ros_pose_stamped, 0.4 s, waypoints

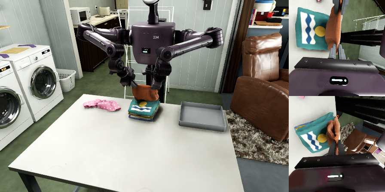R 393 -50 986, -49 34 -80, -85 2 53, 7. L 393 64 985, -51 -34 -79, -85 2 53, 7. Base. Camera 1385 239 1513, -84 -20 -51, -22 98 -1
right_pose: {position: {x: 0.3928, y: -0.0499, z: 0.9858}, orientation: {x: 0.630, y: -0.710, z: -0.307, w: 0.074}}
right_gripper: {position: 0.0074}
left_pose: {position: {x: 0.3935, y: 0.0638, z: 0.9849}, orientation: {x: 0.696, y: -0.642, z: -0.075, w: 0.314}}
left_gripper: {position: 0.0066}
base: {forward: 0.0000, left: 0.0000, turn_left: 0.000}

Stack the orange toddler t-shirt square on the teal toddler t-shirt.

right_pose: {position: {x: 0.4435, y: -0.0510, z: 0.9360}, orientation: {x: 0.614, y: -0.707, z: -0.334, w: 0.104}}
right_gripper: {position: 0.0059}
left_pose: {position: {x: 0.4451, y: 0.0622, z: 0.9349}, orientation: {x: 0.692, y: -0.631, z: -0.101, w: 0.336}}
base: {forward: 0.0002, left: 0.0000, turn_left: 0.000}
